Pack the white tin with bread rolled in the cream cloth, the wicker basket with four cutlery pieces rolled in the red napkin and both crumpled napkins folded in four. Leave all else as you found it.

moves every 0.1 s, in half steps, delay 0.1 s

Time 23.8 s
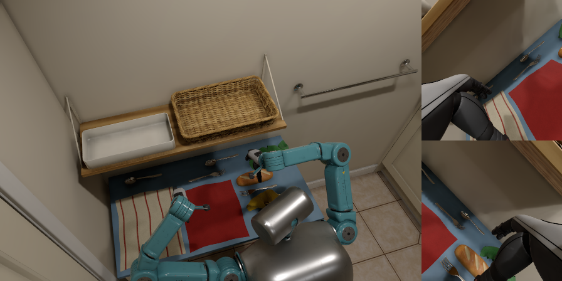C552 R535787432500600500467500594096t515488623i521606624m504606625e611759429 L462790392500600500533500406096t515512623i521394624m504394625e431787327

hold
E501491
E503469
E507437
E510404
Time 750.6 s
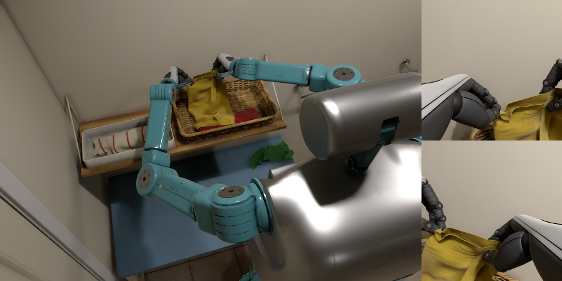C552 R497704484460589523486469594000t516543622i522554626m506553624e586662419 L470704477547574547545526415000t516454622i522445625m506450623e456694363

R499504504502500501500
hold
L500500500502500501500
L500500500
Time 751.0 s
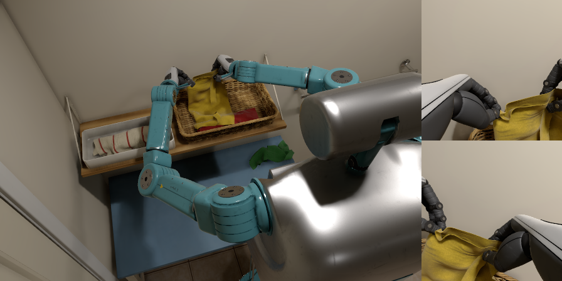C552 R497704485460588524486468594000t516543622i522554626m506553624e586663419 L470704477547574548545527415000t516454622i522445625m506450623e456694363

hold
hold
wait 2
R504484493498500499500 L500486492496502499500
R506470487496498499500 L502472486494504498500
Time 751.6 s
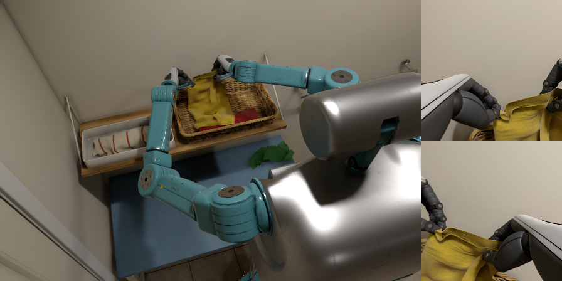C552 R497704485460589524486469594000t516543622i522554626m506553624e586662419 L470704477547574548545527415000t516454622i522445625m506450623e456694363

R505462483494498498500 L505462483494504498500
R505464481492498498500 L505462481494504498500
R506462479492496498500 L504462478492506498500
R506458479492496498500 L504460478492506498500
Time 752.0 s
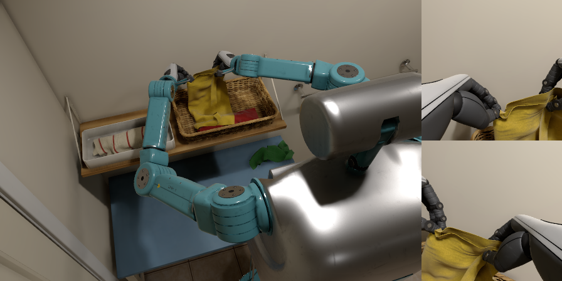C552 R498695480461590518484473595000t516543622i522554626m506553624e590657421 L471695473550576542542522412000t516454622i522445625m506450623e453690362

R508456477490496497500 L504456478492506498500
R507452475490498497500 L507454475492506498500
R508450473490498497500e512466503 L508448473492508498500
R508446471490496497500e512462503 L506446471490508497500
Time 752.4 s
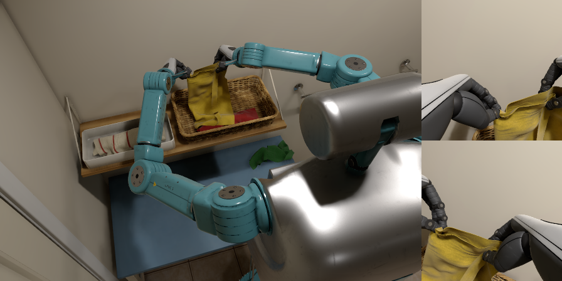C552 R500687475462592513482479596000t516543622i522554626m506553624e593651423 L473687468552577537539517410000t516454622i522445625m506450623e450685362

R511442470488494497500e514460502 L507440469490508497500
R512440466487494496500 L509440467490508497500
R510436465487496496500 L510438465490508497500
R510434463488496497500 L510434463490508497500
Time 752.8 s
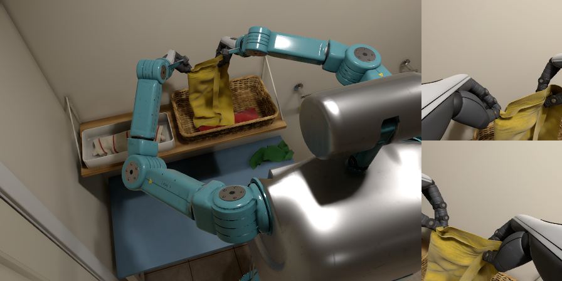C552 R502675468464593503478488597000t516543622i523554626m506553624e595643423 L474675461556578529534510407000t516453622i522445626m506450623e448678363

R510434463490496497500 L508434463490508499500
R510434465490496497500 L508434465490508497500
R509430467490496497500 L509430467492506498500
R509428467492498498500 L509428469494506498500
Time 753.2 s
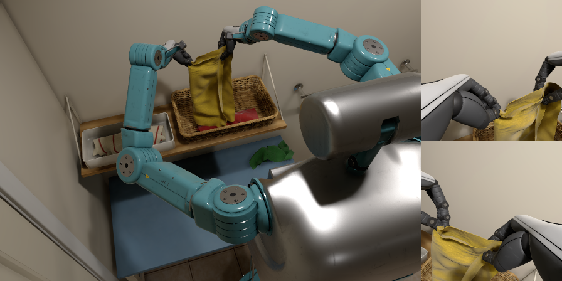C552 R504661460465594496475495597000t516543622i523555626m506553624e595636421 L476661453558579520529503404000t516453622i522445626m506449624e447670365

R509436467494498498500 L509436469494504498500
R511450470496498499500 L509450469496502499500
R514470471e515478498 L515470469498502499500
R521486470e526482503 L521486470
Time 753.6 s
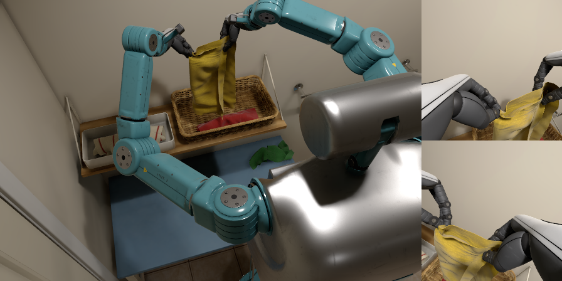C552 R506649453467594492474499596000t516543622i523555626m506553624e597630419 L478649446559579517527500404000t516453622i522445626m506449624e446664366

R530494473 L530494473
R540496476 L538496475
R547496480498500499500 L543496479
R549498480 L549498482
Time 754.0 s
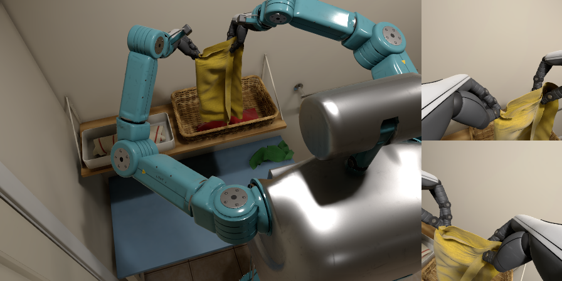C552 R513647448466594492474499596000t516543622i523555626m506553624e605629422 L485647441559579517527500404000t516453622i522445626m506449624e446665365

R550498483 L550498483
R552500485 L552500483
R554500486 L552500485
R551500487 L549500487
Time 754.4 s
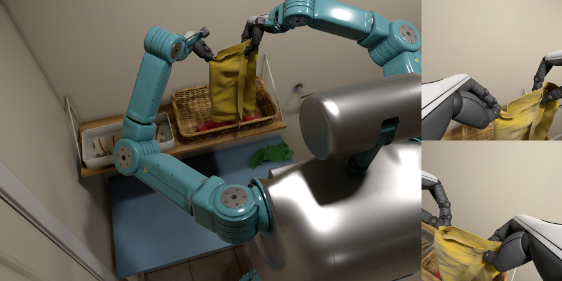C552 R523647444467594492474499596000t516543622i523555626m506553624e616630424 L496647437559579517527500404000t516453622i522445626m506449624e448666367

R532500490 L531498492
R511500497 L511498497
L498500499
hold
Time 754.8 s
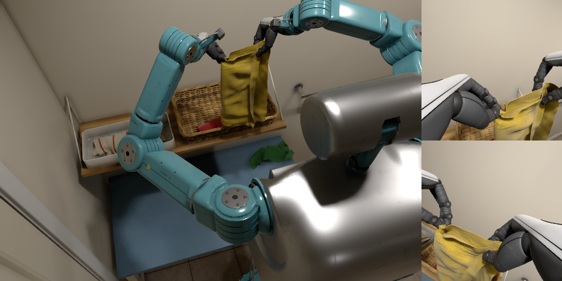C552 R529647443466594491474500596000t516543622i523555626m506553624e620630424 L502647436559579516527500404000t516453622i522445626m506449624e449665369

hold
hold
hold
hold
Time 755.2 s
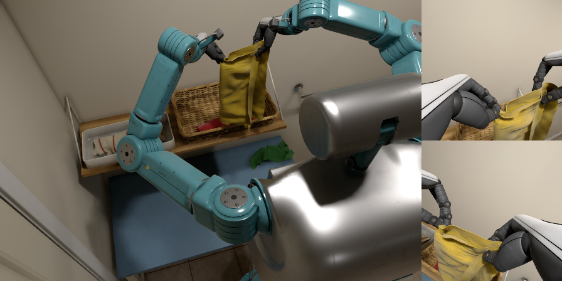C552 R529647443467594491474500596000t516543622i523555626m506553624e620630424 L502647436559579516527500404000t516453622i522445626m506449624e449666369

hold
B496500500
B485500500
B470500500
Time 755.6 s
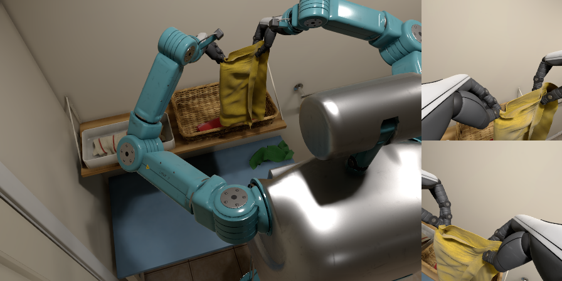C552 R529647442467594491474500596000t516543622i523555626m506553624e620630422 L501647435560579516527499404000t516453622i522445626m506449624e449666366

B456500500
B447500500
B443500500
B446500500
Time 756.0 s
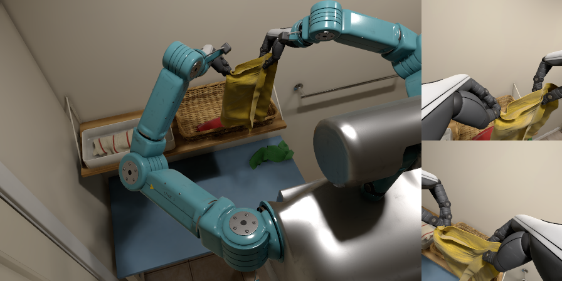C552 R534647422467594491474500596000t516543622i523555626m506553624e626630401 L507647415559579516527500404000t516453622i522445626m506449624e455666345

B454500499
B466500499
B481500500
hold
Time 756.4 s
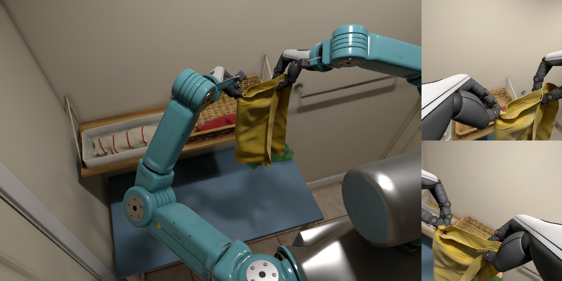C552 R540647403467594492474499597000t516543622i523555626m506553624e630630385 L512646397559579516527500404000t516453622i522445626m506449624e459666330

hold
hold
hold
hold
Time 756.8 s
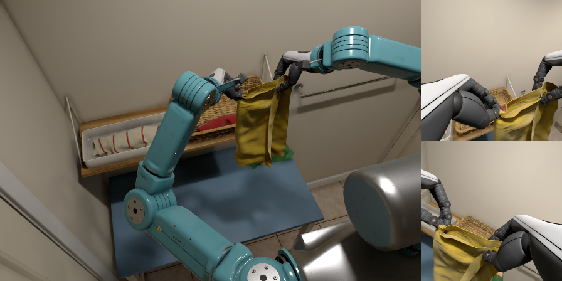C552 R539647406467594491474500596000t516543622i523555626m506553624e630630386 L512647399560579516527499404000t516453622i522445626m506449624e459666331

hold
hold
hold
hold
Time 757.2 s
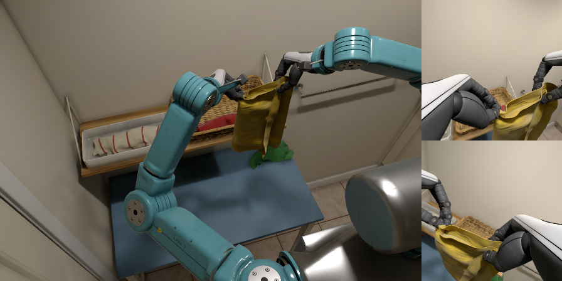C552 R539647404467594491474500596000t516543622i523555626m506553624e630630386 L512647397559579516527500404000t516453622i522445626m506449624e459666330

hold
hold
R501502498 L501502498
R499508502e497514503 L499508502e500508500
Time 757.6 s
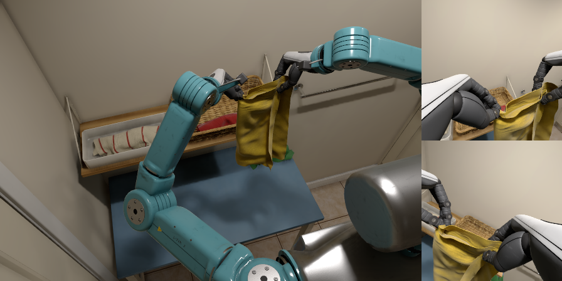C552 R540647404467594491474500596000t516543622i523555626m506553624e630630386 L512647397559579516527500404000t516453622i522445626m506449624e459666330

R499516502e495526505 L499514502e501516502
R500522500e493536504 L500520500e501522502
R500526500e495540503 L500528500e501528502
R500532500e495544503 L500534500e499536502
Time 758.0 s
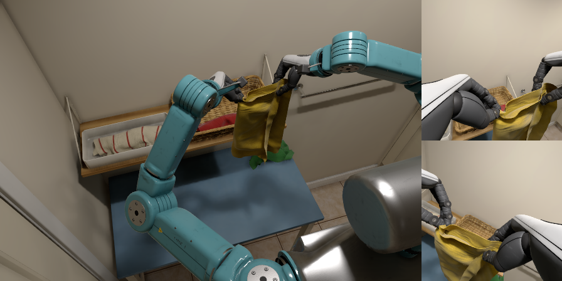C552 R539651404467594491474500596000t516543622i523555626m506553624e629637387 L512650397559579516527500404000t516453622i522445626m506449624e459670331

R500538500e495550505 L500540500e501542502
R502546501e496556505 L498544499e500544500
R500552500e496558505 L500550500e499550498
R500552500e496558505 L500552500e499550498
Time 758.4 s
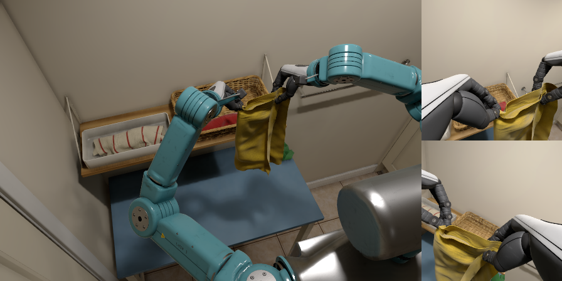C552 R539660404467594491474500596000t516543622i523555626m506553624e628648388 L512659397559579516527500404000t516453622i522445626m506449624e459680331

R500544500e495550505 L500546500e500544500
R500536500e497542503 L498538499e499538502
R500536500e497542503 L500536500e499538502
R500536500e497542503 L500536500e499536502
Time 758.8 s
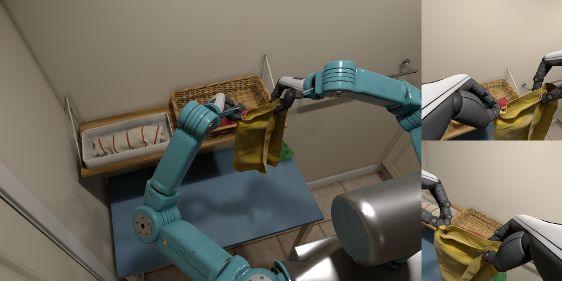C552 R539669404467594491474500596000t516543622i523555626m506553624e628658389 L512669397559579516527500404000t516453622i522445626m506449624e459689331

R500536500e497542503 L500536500e499536502
R500536500e497540503 L500536500e499536502
R500534500e497538503 L500534500e499534504
R501538502e497542503 L500538500e499538504
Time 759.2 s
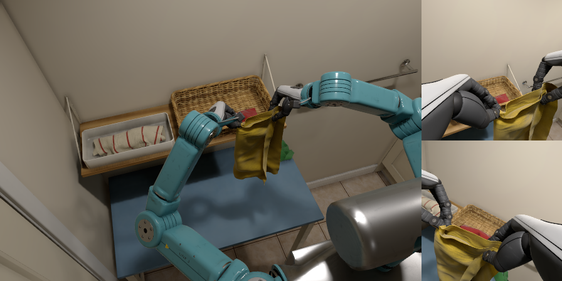C552 R539677404467594491474500596000t516543622i523555626m506553624e627667389 L512676398559579516527500404000t516453622i522445626m506449624e459696331

R501542502e496550505 L498544501e499544504
R500544500e496550505 L498544501e499544504
R500540500e495546505 L500540500e499542504
R500538500e496544505 L501538498e499540504
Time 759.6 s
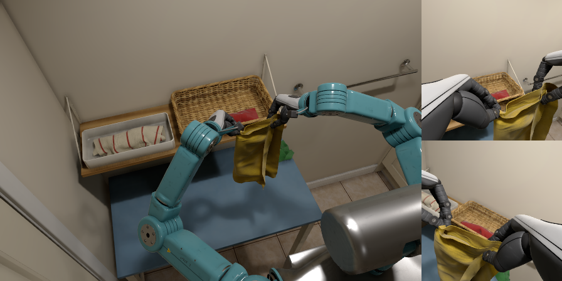C552 R539686405467594491474500596000t516543622i523555626m506553624e626677390 L512685398559579516527500404000t516453622i522445626m506449624e459706332

R500540500e496544505 L500540500e497540503
R500546500e496548505 L500546500e497544503
R500544500e496550505 L499544502e498546506
R499546502e496552507 L499546502e498546506
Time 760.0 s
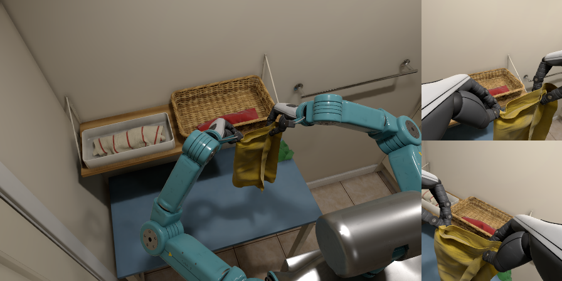C552 R539695405467594491474500596000t516543622i523555626m506553624e625687391 L512694398559579516527500404000t516453622i522445626m506449624e458715333

R499544502e494550507 L500544500e498546506
R500546500e496552507 L498546499e496546505
R500546500e496552507 L500546500e496546505
R500548500e495554509 L500548500e496548505
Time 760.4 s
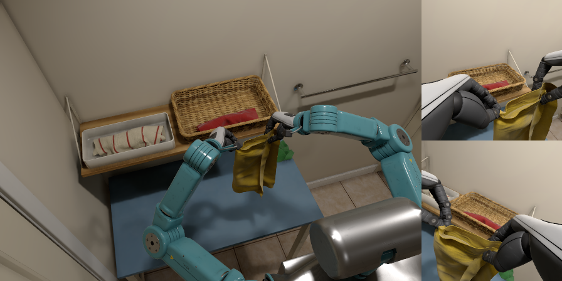C552 R539704405467594491474500597000t516543622i523555626m506553624e624698393 L512704398559579516527500404000t516453622i522445626m506449624e458725334

R500544500e495550509 L500544500e498546508
R500544500e495550509 L500544500e498546508
R500544500e495550509 L500546500498500499500e498546508
R502544501e495548509 L500544500e496544507
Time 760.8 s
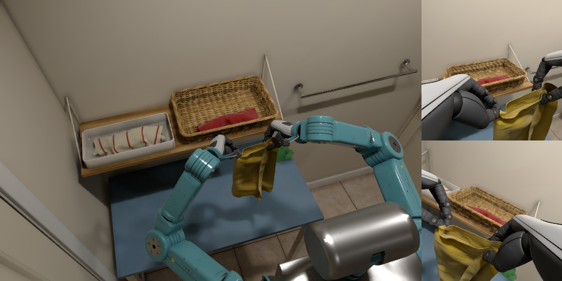C552 R539714405467594491474500596000t516543622i523555626m506553624e623709395 L512714398559579516527500404000t516453622i522445626m506449624e457735335

R502546501498500499500e495550509 L500544500e496546507
R500546500e493550510 L500546500e496546507
R500544500e493550510 L499544502e496546507
R499540502e493548510 L498540501e496542507
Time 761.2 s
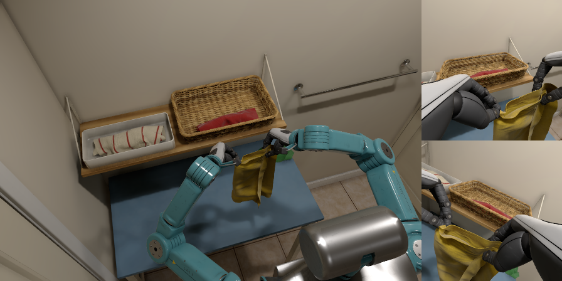C552 R539723405467594491474500596000t516543622i523555626m506553624e622720397 L512723398560579516527499404000t516453622i522445626m506449624e456744337

R500538500e493544510 L500538500e496540507
R500540500e493546510 L501540498e494542507
R500542500e493546510 L500542500e493544509
R500544500e492550512 L498546499e493546509
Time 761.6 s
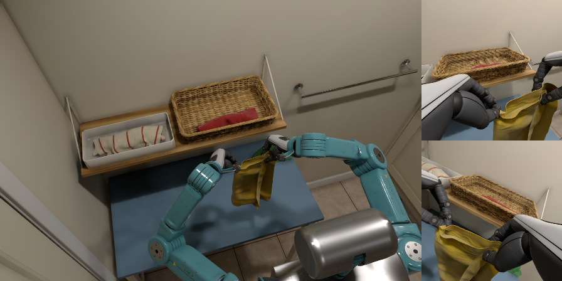C552 R539732405467594491474500596000t516543622i523555626m506553624e621729399 L512732398560579516527499404000t516453622i522445626m506449624e455753338

R500544500e490552512 L498546499e493546509
R501542498e490550512 L500542500e495544509
R501538498e490546512 L500538500e495540509
R502534501e490542512 L501534498e495536511
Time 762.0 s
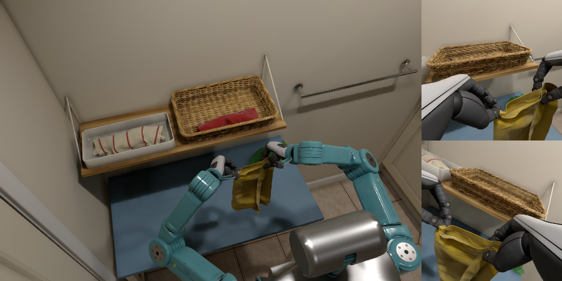C552 R539741405467594491474500596000t516543622i523555626m506553624e619740402 L512741398560579516527499404000t516453622i522445626m506449624e454762340

R502528501e489538511 L501528498e494532513
R500522500e489532509 L500522500e495524511
R501514498502500501500e490522506 L501514498e495516505
R501508498e493514502 L499508498502500501500e498508501
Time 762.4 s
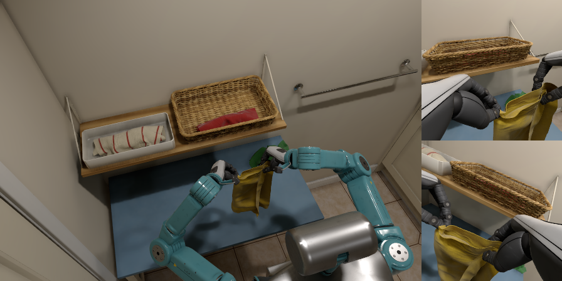C552 R539747405467594491474500596000t516543622i523555626m506553624e617747403 L512746398560579516527499404000t516453622i522445626m506449624e453767343

R501502498 L501502498
L500502500
hold
hold
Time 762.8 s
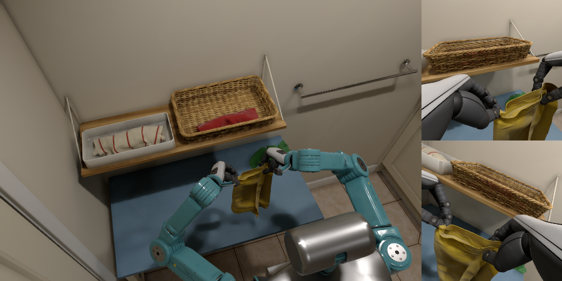C552 R539747404466594492474499596000t516543622i523555626m506553624e616747404 L512746397560579517527500404000t516453622i522445626m506449624e453768343

hold
hold
hold
hold
hold
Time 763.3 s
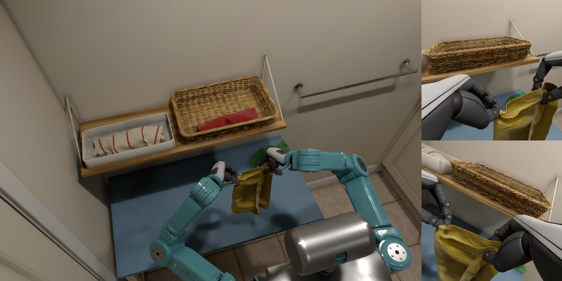C552 R539747404467594491474499596000t516543622i523555626m506553624e616747404 L512747397560579517527500404000t516453622i522445626m506449624e453768343

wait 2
R518514488492496498500e524498503 L518514488492506500500e492492492
R535528479485494496500e548494505 L536530477485510500500e492492492
R544532475481494495500e563492505 L545534473484512500500
R544534475481494495500e562492503 L542534474484512498500
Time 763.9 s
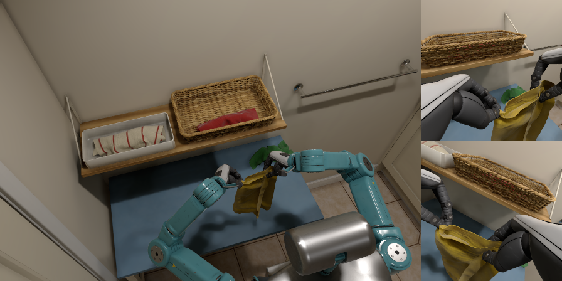C552 R545751401469593482471508595000t516543622i523555626m506553624e624746404 L518751393560579507521492403000t516453622i522445626m506449624e453767342

R540532474481492495500e558492500 L539534473484512498500
R537532473481492495500e551494497 L537534473484512498500
R534530474483494493500e544498498 L533532472486512498500
R530530475483494493500e540498497 L528530473486512498500
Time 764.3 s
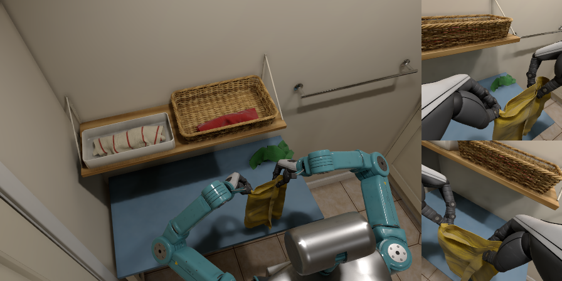C552 R554759394475591468466523591000t516543622i523555626m506553624e635745404 L527759386562578492512480403000t516453622i522445626m506449624e455770344

R522528473485494496500 L522528473486510498500e495504495
R516526471485494496500 L517528469486510498500e486496484
R511526468485494496500 L511526468487510496500e486500482
R509522467485494496500 L509524467487510496500
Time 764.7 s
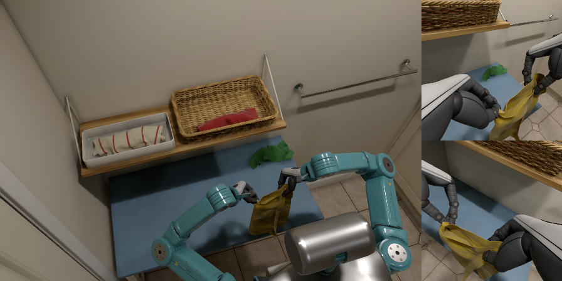C552 R557764388478588458464533587000t516543622i523555626m506553625e639748404 L530764380562576481505472404000t516453622i522445626m506449624e453771342

R512522466485494496500 L510522465487510496500
R511520468485494496500 L509520467487510496500
R508522471485494496500 L506522471488510497500
R505526474487496496500 L505524474490508497500
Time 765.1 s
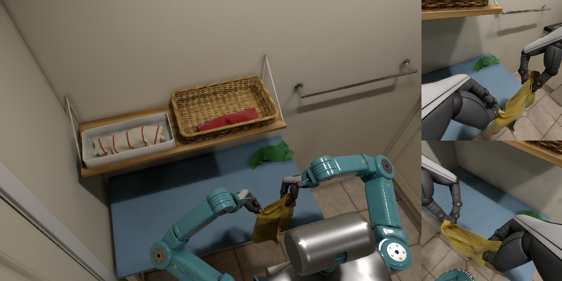C552 R559768380483583448461543581000t516543622i523555626m506553625e639751404 L532769373563572470498463407000t516452622i522445626m506449624e453774340

R504532485490496497500 L502530484490506497500
R502540492494498498500 L500540492492506498500
R500554500494498498500 L501556498
R499566502 L498568501498502501500
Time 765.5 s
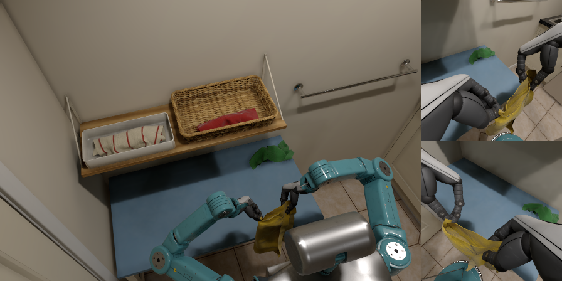C552 R560777378485580442460548578000t516543622i523555626m506553625e641757404 L533777370563569464494458409000t516452622i522445626m506449624e452780336

R501570504496498499500 L497570503498502501500
R501566504 L499566504498502499500
R499548510 L495548509
R495528519504502501500 L493528519502500501500
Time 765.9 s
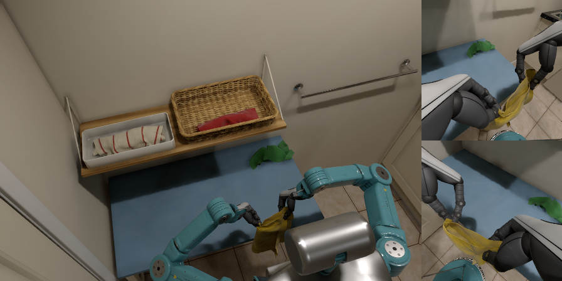C552 R560789378486579441460550577000t516543622i523555626m506553625e643766403 L533790371562568462493457410000t516452622i522445626m506449624e451787330

R491514541508504502500 L487514538505496504500
R485508560512504503500 L481508559509492505500
R482506574513504504500 L478504573512492503500e516508517
R480506580516506502500 L477506577513492504500e519514520
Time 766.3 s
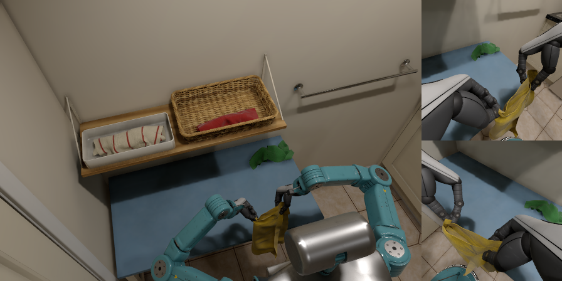C552 R557792389483583446461545581000t516543622i523555626m506553625e643767403 L529792382563571468497462408000t516452622i522445626m506449624e453788332

R481510576516506502500 L478512573513490504500
R480516571513504504500 L478516571512490503500
R481522567513504504500 L479522567511492505500
R484526566513506504500 L480528565511492505500
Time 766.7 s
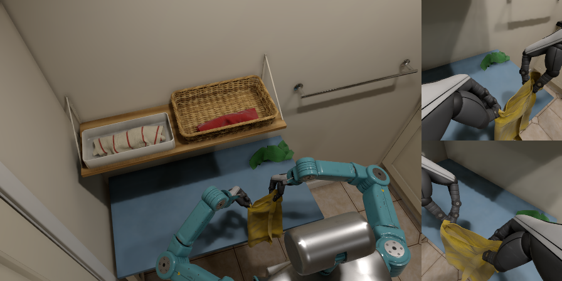C552 R552795404480587455463536586000t516543622i523555626m506553625e641768403 L525795397562575478503469405000t516452622i522445626m506449624e456790335

R484532564512506503500 L480532563510492503500
R484534564512504503500 L480534563510492503500
R485538560510502503500 L481538559508494502500
R486540556510502503500 L483542555508496502500
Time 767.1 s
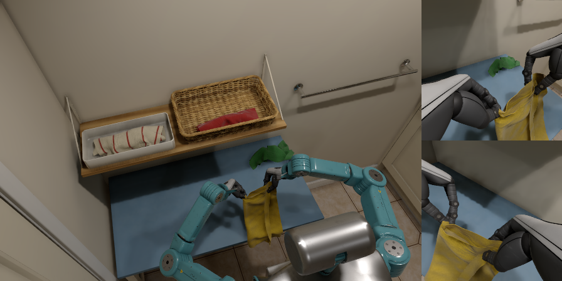C552 R549802417477589461464530589000t516543622i523555626m506553625e640771403 L522802410562577485508474404000t516453622i522445626m506449624e459792337

R487544554508504502500 L483544553508496502500
R487546554508504502500 L484546551505494504500
R487548548506502502500 L485548548505494504500
R488546542506502502500 L486548542
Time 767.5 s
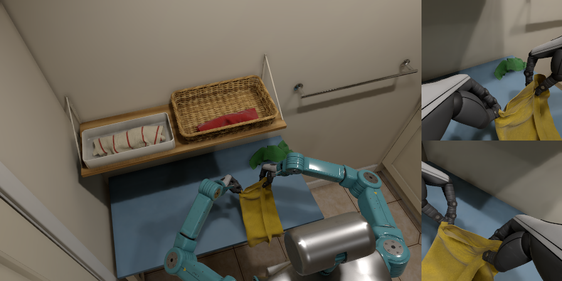C552 R546813428475591465466525590000t516543622i523555626m506553624e636775402 L519813421562578490511478403000t516453622i522445626m506449624e463795339

R492544537506502502500 L488544536504498501500
R493540533506502502500 L489540532504498501500
R493538531 L490538528504496501500
R494536528504502501500 L491538526
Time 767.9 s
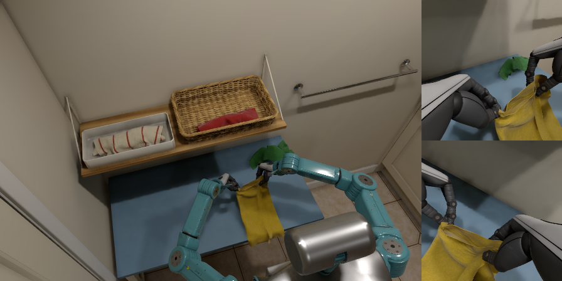C552 R544821434474591468466523591000t516543622i523555626m506553624e634779402 L517821427562578492512480403000t516453622i522445626m506449624e466797341

R493534525 L492536523503498503500
R494534521 L492534521
R497534520502500501500 L495532519
R497532518504500501500 L495532517502498501500
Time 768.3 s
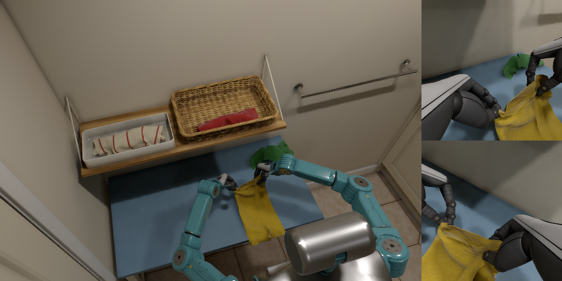C552 R543828439474591469467522592000t516543622i523555626m506553624e631782401 L516828432561579493513481403000t516453622i522445626m506449624e469799342

R498532516 L494532515
R498530514 L494530513502498501500
R499518510 L496518507
hold
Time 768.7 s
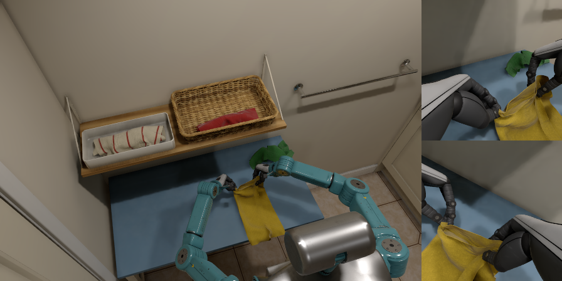C552 R542834442474592470467521592000t516543622i523555626m506553624e629784400 L515834434561579494514482403000t516453622i522445626m506449624e471801343

hold
R500498500
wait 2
R498510508 L498510508
R496522513498500499500 L496522513498502499500
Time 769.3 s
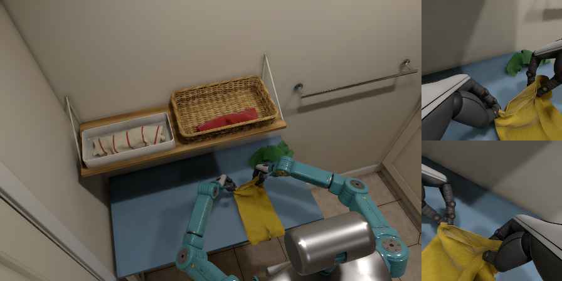C552 R542834442473592470467520592000t516543622i523555626m506553624e628785400 L515834435561579495514483403000t516453622i522445626m506449624e471801343

R496526515 L496526515
R498522514498500499500 L496522513498502499500
R497516510498500499500 L497518510
R497512510t504531483 L498512508m499509495
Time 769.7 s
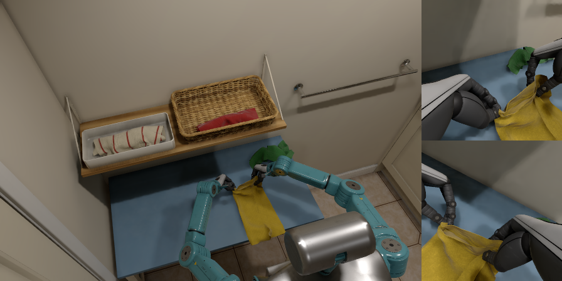C552 R541839445474591468467522592000t516543622i523555626m506553624e625786399 L514839438561579492513481403000t516453622i522445626m506449624e474801346

R498506508t502523489i497480490m498492496 L498506506500500500500t502480490i497520491m499506497
R498502506t500507498i498493497m498499499 Lt500497499i498508497m499499500
Rt499493501i499503499m499506500 Lt499510502i498499499m500493501
R501498504t500493502m500504501 Lt499511502i498499499m500494501
